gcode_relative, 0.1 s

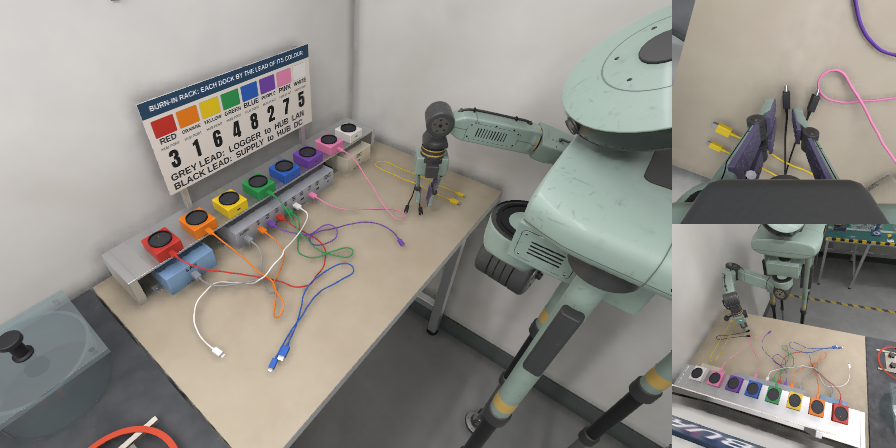R 528 -182 900, 1 0 -100, 81 58 1, 21. Base. Camera 150 638 1582, 49 -56 -67, -76 -66 -1

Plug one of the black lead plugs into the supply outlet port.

G91 G1 X1.4 Y-0.1 Z-3.0 A0.0 B0.0 C0.5 S20.5
